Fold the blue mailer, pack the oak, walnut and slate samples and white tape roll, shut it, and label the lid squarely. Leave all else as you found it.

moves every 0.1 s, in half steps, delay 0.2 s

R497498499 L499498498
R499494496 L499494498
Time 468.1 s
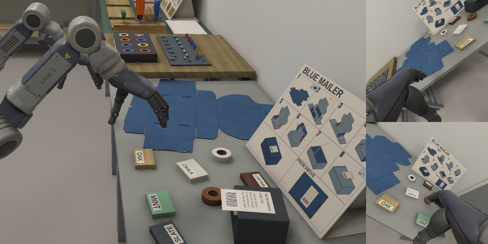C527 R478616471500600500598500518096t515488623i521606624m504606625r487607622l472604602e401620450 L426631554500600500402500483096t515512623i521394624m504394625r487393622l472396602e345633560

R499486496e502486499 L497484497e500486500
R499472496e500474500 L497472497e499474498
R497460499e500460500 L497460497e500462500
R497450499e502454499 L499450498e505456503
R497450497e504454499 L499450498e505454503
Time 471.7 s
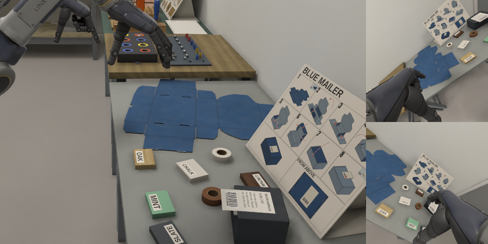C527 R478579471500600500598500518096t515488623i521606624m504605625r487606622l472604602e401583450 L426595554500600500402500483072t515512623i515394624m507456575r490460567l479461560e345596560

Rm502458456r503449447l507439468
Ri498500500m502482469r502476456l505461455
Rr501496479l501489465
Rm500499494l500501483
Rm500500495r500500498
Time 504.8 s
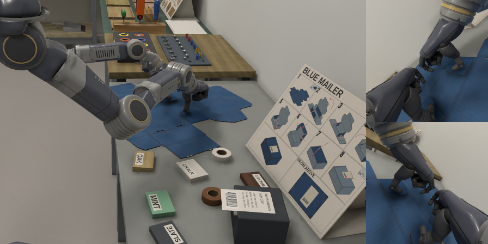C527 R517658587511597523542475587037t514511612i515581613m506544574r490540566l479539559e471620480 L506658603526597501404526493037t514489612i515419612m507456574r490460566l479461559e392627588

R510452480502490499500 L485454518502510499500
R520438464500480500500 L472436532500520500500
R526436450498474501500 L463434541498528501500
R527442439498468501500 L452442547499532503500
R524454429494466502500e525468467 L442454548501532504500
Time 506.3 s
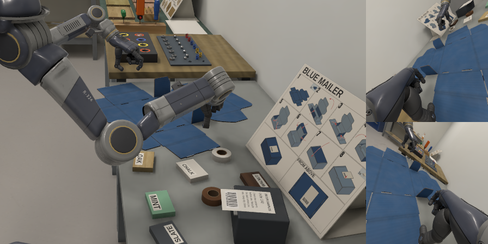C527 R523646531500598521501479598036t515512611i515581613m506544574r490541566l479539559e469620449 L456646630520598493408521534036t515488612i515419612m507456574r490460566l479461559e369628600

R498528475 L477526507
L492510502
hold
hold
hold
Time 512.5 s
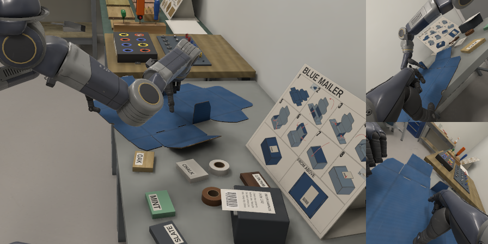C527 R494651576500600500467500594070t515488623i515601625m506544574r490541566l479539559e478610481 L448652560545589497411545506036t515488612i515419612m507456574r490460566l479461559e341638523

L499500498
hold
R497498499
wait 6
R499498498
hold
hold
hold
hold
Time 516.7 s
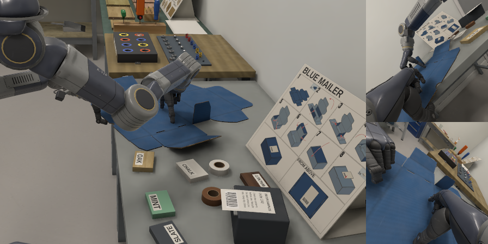C527 R495661575500600501466499594072t514487623i515602625m506544574r490541566l479539559e475614482 L454664562545589498411545505036t515488612i515419612m507456574r490460566l479461559e343640527

L503474501499500503500
Rt501503501i501504499 L505468503500500506500
L508462506501500510500t499498499
Rt501504501 L514460510500500515500t498498499
Ri501500500 L521460514501500516500t498497499
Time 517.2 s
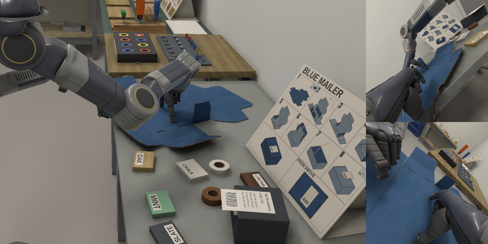C527 R495661575501600500466500594076t515486622i515609623m506544574r490541566l479539559e475613482 L455657563542591497410542505037t516490612i515419612m507456574r490460566l479461559e345642532

Rt502506502 L529462520501498516500t497497499
Ri501499500 L538464526502494518500
Rt502507502 L544472532502486520500t497496499
Ri501498501 L548478539501480516500t497496499e569470625
Rt501507502 L548484544500476506500t497496499
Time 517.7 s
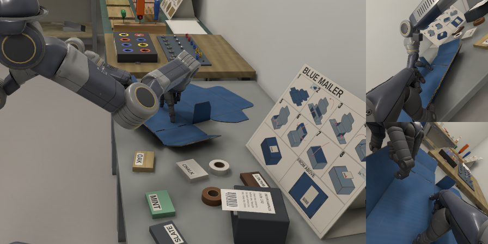C527 R495661576501600499466501594076t515486622i515608623m506544574r490541566l479539559e476613482 L460649567529596498405530504037t516490612i515419612m507456574r490460566l479461559e354646561

Rt501508502 L544492547501476496500t497496499
Rt501506501i502497501 L539502544501478489500
Rt501505501 L534510542503478489500
Ri502496502 L528518535503482491500
Rt503502501 L522522529504486492500
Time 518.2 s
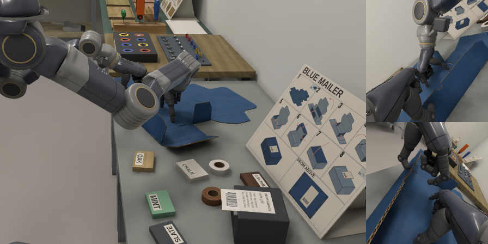C527 R495661575501600500466501594072t514489623i515608623m506544574r490541566l479539559e475613482 L473647579527596504405527482036t515488612i515419612m507456574r490460566l479461559e366641578

L513520521503488495500
Rt504503501i501496502 L508514512501492496500
Rt504502500 L504510507501496496500
L502510506501498497500
Rt505502500 L502510506t498498501
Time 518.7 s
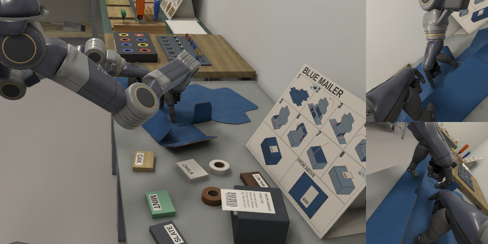C527 R495661576501600500466501594071t514490623i515606623m506544574r490541566l479539559e476613482 L477650585531595509410532472035t515487611i515419612m507456574r490460566l479461559e366642576

hold
Rt506502501 Lt497499501
L501506502
L489494487499510504500t497498502
Rt506503501 L476480470499520509500
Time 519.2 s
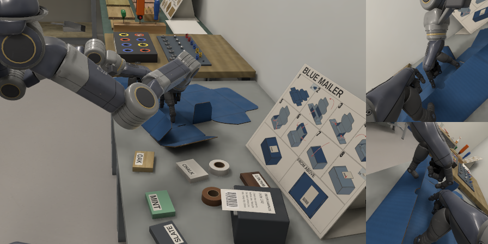C527 R495661575501600500466500594071t514489622i515605624m506544574r490541566l479539559e475613482 L478650585532594510410533471035t515488611i515419612m507456574r490460566l479461559e366642576

Rt506503501 L462472453498528513500
L452470442496530514500t500500501
L443472447497522511500t501500500e487502500
Ri500499501 L438476463499508509500t502501500
Rt506503501 L440478490497490509500t502501499
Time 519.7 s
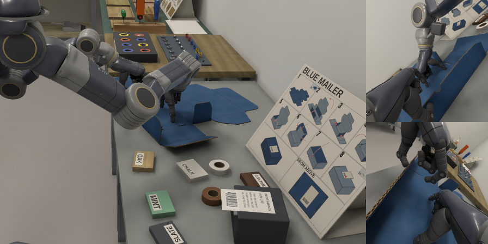C527 R495661576501600500465500594071t515489622i516605624m506544574r490541566l479539559e476613482 L469645575524597503404524488034t512487613i515419612m507456574r490460566l479461559e365642577

L445478513495474512500
L450480527496468514500
L450482528496466514500
L442484529496466514500
L432488530496468514500
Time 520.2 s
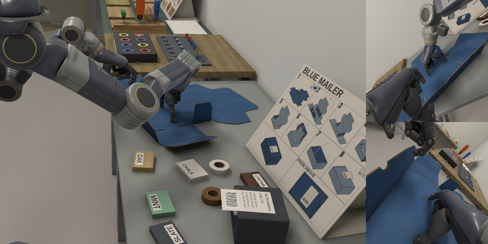C527 R495661576501600500465501594071t515489623i516606623m506544574r490541566l479539559e476613482 L454639577514599503405515471035t515488612i515419612m507456574r490460566l479461559e363643575

Rt507502500 L420498532496472514500
L412506534495476512500
Ri500497501 L421510529495482510500
Rt508503501 L442508521496488508500
Rt509503501 L468504510
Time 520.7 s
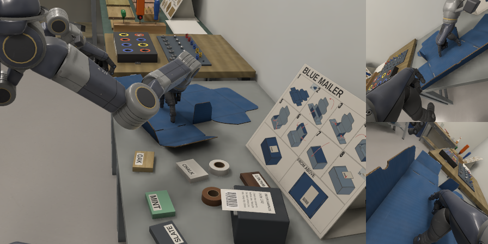C527 R495661576501600500465501594071t515490622i516606623m506544574r490541566l479539559e476613482 L433638586503600501416503446035t515488612i515419612m507456574r490460566l479461559e358645569

Rt507503501
Rt506504501 L499500498501500502500
Rt505504501i500496501
hold
Rt504503501
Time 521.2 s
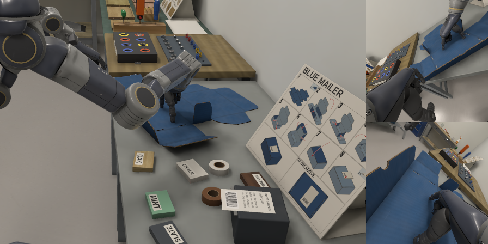C527 R495661576501600500465501594071t515489622i515606623m506544574r490541566l479539559e476613482 L427639588500600500418500443035t515488612i515419612m507456574r490460566l479461559e355646563

Ri500495502
Ri500493502 L500502500
Rt504504501i501492502
Ri501491502
Ri501491503
Ri501489503
Ri501488503
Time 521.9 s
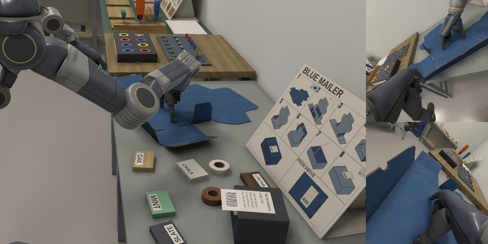C527 R495661576501600500465500594071t515489622i515605623m506544574r490541566l479539559e475613482 L427639588500600500418500443035t515488612i515419612m507456574r490460566l479461559e355646563

Ri501487503
hold
hold
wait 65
L505518517500506500500
L512538536500512500500
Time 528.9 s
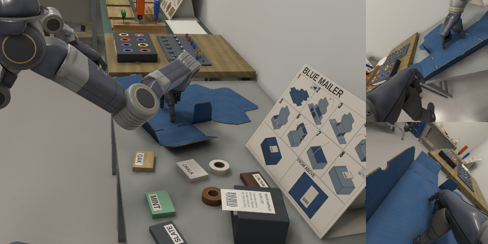C527 R495661576500600501465499594070t515489622i515602624m506544574r490541566l479539559e475613482 L427639588500600500418500443035t515488612i515419612m507456574r490460566l479461559e355646563

L513554542500512500500
L517558539500510500500
L524540534500506500500
L532522528i500497501
L543516522i500496502e512492563
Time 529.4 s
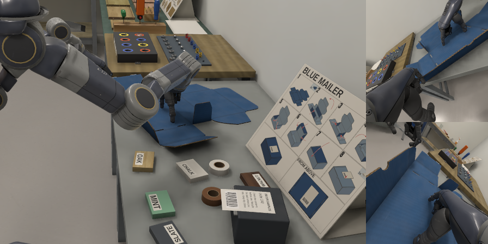C527 R495661575501600501466499594069t515489623i515602625m506544574r490541566l479539559e475613482 L431649598501600501413501450034t515488612i515421611m507456574r490460566l479461559e353646558

L549510516
L554494510
L554492499
L552494492
L550498486
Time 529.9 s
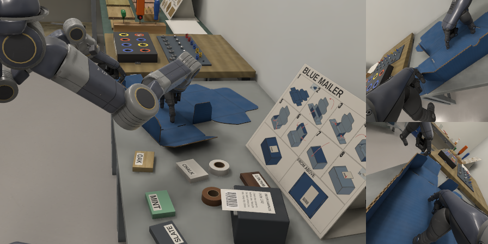C527 R495661576500600501465499594068t516489623i516601625m506544574r490541566l479539559e475613482 L443651602500600500413500451036t515488612i515418613m507456574r490460566l479461559e358644573

L546504479
Rt503503500 L538506475
L522504483
hold
hold
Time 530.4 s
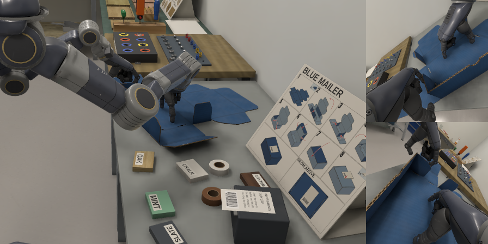C527 R495661576500600501465499594068t516489622i516601625m506544574r490541566l479539559e475614482 L455651598500600500413499451036t515488612i515418613m507456574r490460566l479461559e365640581

L500498500
hold
Rt503504501 L500500500i500501500
hold
hold
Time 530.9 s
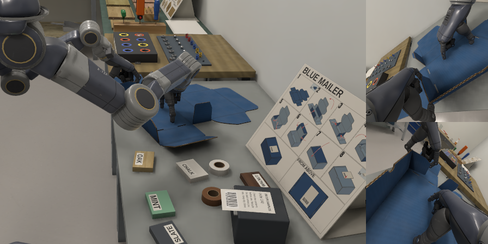C527 R495661576500600501465499594069t516489622i516601625m506544574r490541566l479539559e475614482 L456651598500600500413500451036t515488612i515417613m507456574r490460566l479461559e366640581

hold
hold
Ri500490502
L503502497t501495495i501505494
L513506488t502489494i502512494
L522508476t502489496i502511496
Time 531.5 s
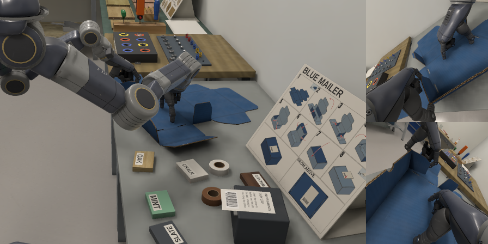C527 R495661576500600501465499594069t516489622i516601625m506544574r490541566l479539559e475614482 L455651598500600500413500451035t515488612i515418613m507456574r490460566l479461559e366640581

L523504465t504490498i501510499
L519502462t505489499i501511500
Ri501496501 L514502464i501505500
L509500470i501505500
Ri502500500 L508500472t506492500
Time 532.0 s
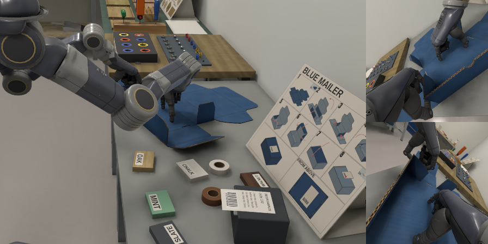C527 R495660575500600502466498594062t517491623i514593626m506544574r490541566l479539559e475614481 L459652592500600500413500451017t511477607i517434608m507456574r490460566l479461559e368640581

Ri503502500 L507502475t505499499i501505498r500500499
Ri503503500 L505502477t506492496i502512494m500500497r500500497l500499498
Ri504503500 L503502478t507485493i503517491l501500497
Ri503504500 L503500482t507483493m500500497r500500497l501500497
Ri503505499 L503498484t506486495i501506497m500500497r500500497l501499498
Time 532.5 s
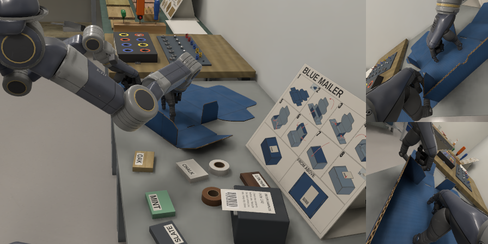C527 R495660575500600503466497594061t517492623i514591627m506544574r490541566l479539559e475614481 L460652587500600500413500451008t512473606i519443605m507456573r490460564l479460558e369640580

L502500487t504495500i499497503m500500497r500500497l501500498
Ri503506499 L503500489t504499501i499495503m500500497r500500497l500500498
Ri503504500 Lt504501501i499494503m500500497r500500497l500500498
Lt504502502i499494503m500500497l500500498
L502500493t504502501i499495502m500500497r500499498l500499498
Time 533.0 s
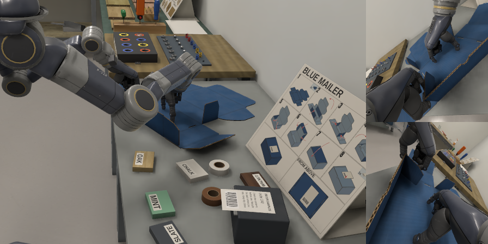C527 R496660575500600503466497594061t517492623i516592626m506544574r490541566l479539559e475614481 L460652585500600500413500451000t514463604i520447604m507456568r491460560l479460554e369640579

Ri502505500 Lt504503501m500499498l500499499
Lt504503501i500497501m500500501r499498501l500499501
Ri502507499 Li501506501m500500503r499499502l500500502
Ri502508498 Lt504502501m500501504r500500503l500501503
Ri501507498 Li499498500m500500504r500500503
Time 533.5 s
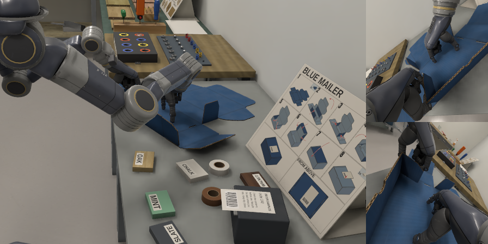C527 R495660575500600503466497594062t517492623i516593627m506544574r490541566l479539559e475614481 L460652585500600500413500451003t514466605i519441607m507456566r490459559l479459553e369640579

Li499494500r500500503l501501502
Lm499500503l501501502
Ri500502500 L503502497t503504501i499493501m499501504r500501503l500501504
Ri499501500 L504502501t502512501i498486500r500501503l500501502
Ri499500500 L506502506t501523504i497480505m500500502r500500502l500500502
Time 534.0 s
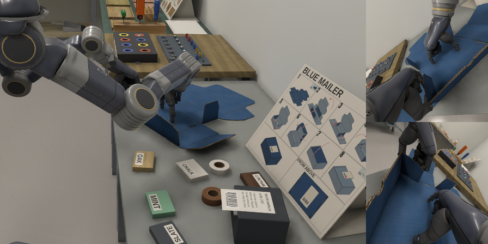C527 R495660575500600501466499594066t516491623i517599625m506544574r490541566l479539559e475614481 L460652585500600500413500451005t515468606i518440607m506456571r490459563l479461557e369640579

Ri499499500 L503500510t500523504m500499501r500500501
L500496513r500500501
Ri499498500 L497492518t501506501i500497501
L498490520t500497501
Ri499497501 L496488520t500494501
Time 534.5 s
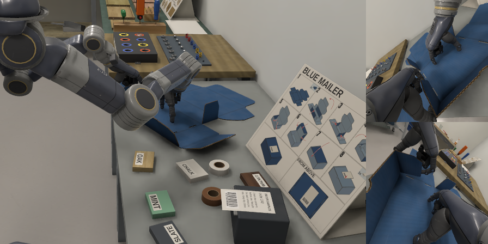C527 R495660575500600501466499594065t516491623i516599625m506544574r490541566l479539559e475614482 L460652587500600500413500451040t515493610i515419612m506456574r490460566l479461559e370640580

Ri499496501 L494484521t499495501
L495478523e502492520
Ri499496501 L493472525e503488524
Ri499495501 L490462528
L489458531500504500500
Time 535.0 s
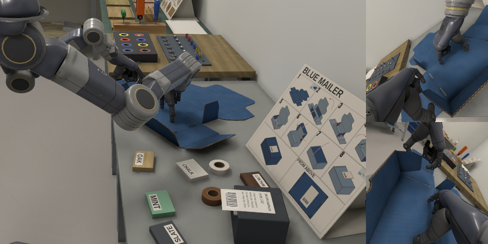C527 R495660575500600501465499594065t516491623i516598625m506544574r490541566l479539559e475614482 L459647593500600500413500451036t515488612i515418613m506456574r490460566l479461559e370638583

L490472535501514497500
L494486540501526496500
L492490549500536494500
L490488556501542491500
Ri499495501 L489490558501542491500
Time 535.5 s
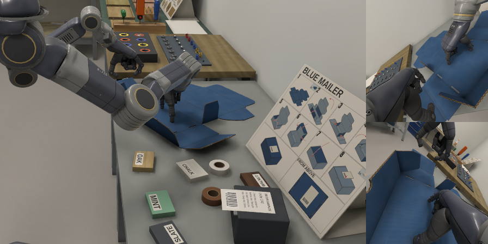C527 R495660575500600502465498594066t516490623i516598626m506544574r490541566l479539559e475614482 L457640602502600500407502464036t515488612i515418613m506456574r490460566l479461559e370636589

L489494556501544491500
L486498555501544489500
L482504554499544490500
L478512551499544490500
L476516550498544488500
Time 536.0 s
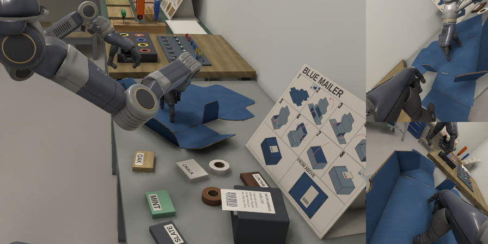C527 R495660575500600502465498594065t516490623i515597626m506544574r490541566l479539559e475614482 L454638618510599499401510503036t515488612i515418613m506456574r490460566l479461559e365632595

L473522548498542488500
L475530546499538490500
L481540533498526494500
L490540520499514496500
L496524508
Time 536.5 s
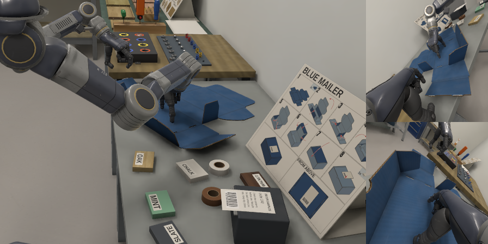C527 R495660575500600502465498594065t516490623i515597626m506544574r490541566l479539559e475614482 L448644631518598492410520539036t515488612i515418613m506456574r490460566l479461559e363628602

Ri500496501
hold
hold
Ri499497500
hold
Ri499498500
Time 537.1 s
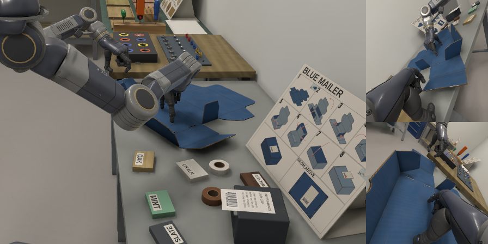C527 R495660575500600502465498594065t516490623i516597626m506544574r490541566l479539559e475614482 L447648632519598491412521542036t515488612i515418613m506456574r490460566l479461559e363628602

hold
hold
Ri499497501
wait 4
Ri499498500
Ri499499500
hold
Ri499499500
Ri499500500
hold
hold
hold
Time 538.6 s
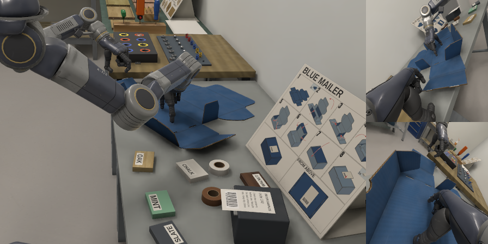C527 R495660575500600501465499594065t516491623i515598626m506544574r490541566l479539559e475614482 L447648632519598491412521542036t515488612i515418613m506456574r490460566l479461559e363628602

Ri500501499
L500502500
Ri499501499
hold
Ri499500500
Ri499499501
Ri499498501
Ri499497501
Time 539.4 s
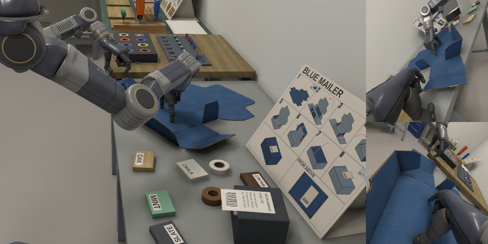C527 R495660575500600501465499594066t516491623i515598625m506544574r490541566l479539559e475614482 L447649632519598491412521542036t515488612i515418613m506456574r490460566l479461559e363628602

hold
hold
Ri500498500
hold
Ri500499500
Ri499499500
Ri499498500
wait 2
Ri499497501
Ri500496501
Ri500495501
hold
R497518497 L499486498
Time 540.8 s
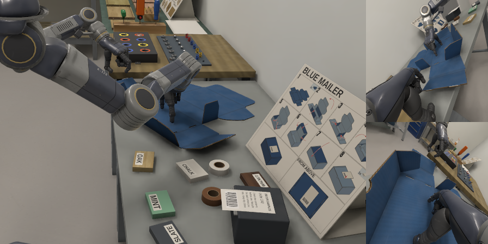C527 R495660575500600501465499594066t516491623i515598625m506544574r490541566l479539559e475614482 L447649632519598491412521542036t515488612i515418613m506456574r490460566l479461559e363628602

R497512497i499494501 L498464492e495492512
R497506497 L495446478501494502500e490496507
R497498497 L494440460499482504500
R498492494i500494501 L494450447500470506500
R500484494t498498501e508486499 L496468440501462508500
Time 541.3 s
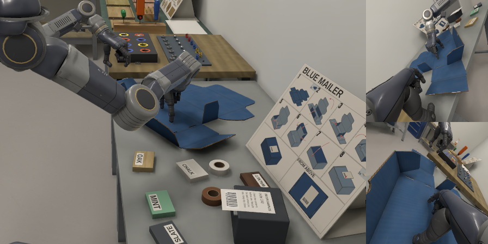C527 R495660576500600501465499594063t518492623i515596626m506544574r490541566l479539559e475614481 L446640629518598492410520539036t515488612i515418613m506456574r490460566l479461559e362627603

R501480496500496500500t497497501i500504500 L497482438499458509500
R504484494500492500500t497496500i500512498 L497490438498458507500
R506492492500490500500i501512497 L499492437498460507500
R506496492500490500500i501508498 L499492439499460509500
R506496492500488500500 L498494442499458509500
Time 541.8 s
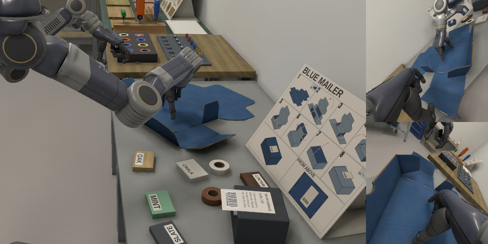C527 R495657574500600500462500593068t515489623i515600625m506544574r490541566l479539559e477611481 L445634614514599497401514504036t515488612i515418613m506456574r490460566l479461559e359634594

R506496494500488500500 L494494443499458509500
R506496492500490500500 L493498446499458509500
R504498492500490500500 L494502449501458508500
R504498492500490500500 L492506450501458508500
R504498494500492500500 L490506451499458509500
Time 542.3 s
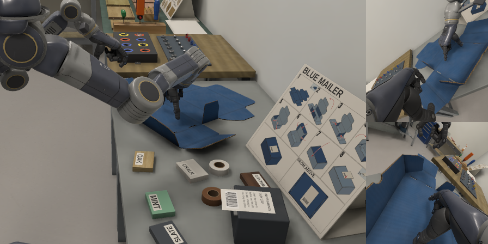C527 R497656573500600500453500588072t515488623i516606624m506544574r490541566l479539559e478609483 L444633599507600499406506466036t515488612i515418613m506456574r490460566l479461559e362638586

R504498494500494500500 L492506456498462507500
R503498495500494500500 L493506466500470506500
R501498496500494500500 L495504477499480504500
R499498498
L499500496500498500500
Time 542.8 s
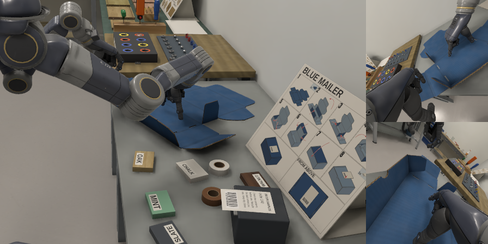C527 R499656571499600500447500585072t515488623i516606624m506544574r490541566l479539559e478608484 L442634588500600500423500437036t515488612i515418613m506456574r490460566l479461559e368639583

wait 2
Rt500499500i500502500m500500501 L498498501
Rt500493497i501508496m499504512r500500503l500500502
Rt500485492i503517490m498527534r498509529l501500517
Rt502481488i505520488m498564538r496543548l497519540
Rt500483486i504519486m499578520r495576539l492561538
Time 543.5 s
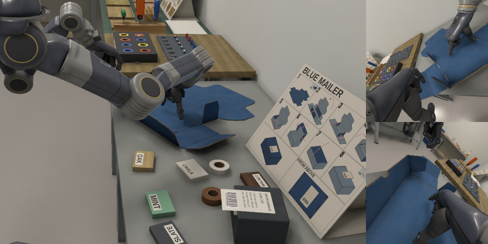C527 R499656571499600500446500584075t515486622i516607623m506544577r490540566l479539560e478607485 L442634587500600500424500435036t515488612i515418613m506456574r490460566l479461559e369639583

Rt504489490i503512489m500557501r497579510l490581510
Rt501495495r502546493l493563488
Rt499498498i501502496m500511495r503517493l498530480
Rr502508495l500510490
R497502499t498507506i500489509m500494507r500495506l503495505 L499504498e497500505
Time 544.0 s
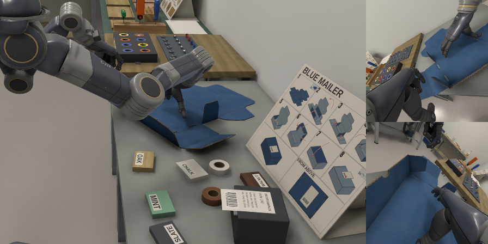C527 R499656571499600500446500584096t518464607i521629608m504625611r486623609l469615594e478607485 L442634587500600500424500435036t515488612i515418613m506456574r490460566l479461559e369639583

R497506499t499512510m500489510r500490509l502489510 L499514498
R499510498i500488510m500488510r500488509l502490510 L497522499
R499512498t500510506m500494504r500494504 L497528499
R497512499t500506503i500494503m500494503r500496502l500498501 L497532499
R497512499t500504502i500496502m500496502l500499501 L499532498
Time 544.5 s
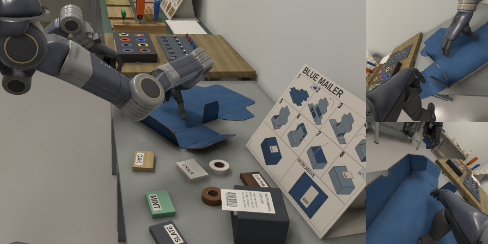C527 R499657571499600500446500584096t515473615i521619616m504620618r488618615l471613596e478608485 L442637587500600500424500435036t515488612i515418613m506456574r490460566l479461559e367640581

R499514498t500500501i500496502m500498501 L499530498
R499514498t500502500i500493503m500496501 L497530499
R497514499t500497499i500501500m500499501 L497528499
R497516497499500498500t500503500i500499500 L497524499
R499518496t500511504i500496502m500496502 L508514498
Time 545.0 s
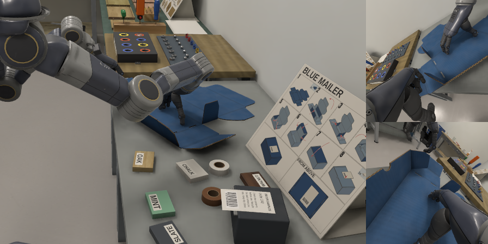C527 R499661571499600500446500584096t515479619i521611621m504614621r488614617l472611597e477609486 L442646587500600500424500435036t515488612i515418613m506456574r490460566l479461559e361643574

Rt500509503i500497501m500497502 L523502499
Rt500507502 L535498504
Rt500505501i500500499m500497501 L537500503
Rt500503501i500501499m499498501 L538502500
L537504499
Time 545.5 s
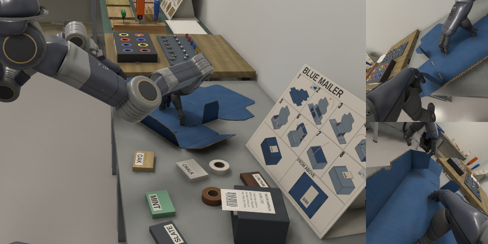C527 R499661571500600502446498584096t515481619i521609622m505614620r488614617l472611597e477610485 L445649587500600500424500435036t515488612i515418613m506456574r490460566l479461559e362643575

Rt500505502i500499501m499497502 L537506497
Rt500507502i500498501m499496502 L534510493
L523508495
Rt500506502m499497502 L510504497
Rt499505501i500499500
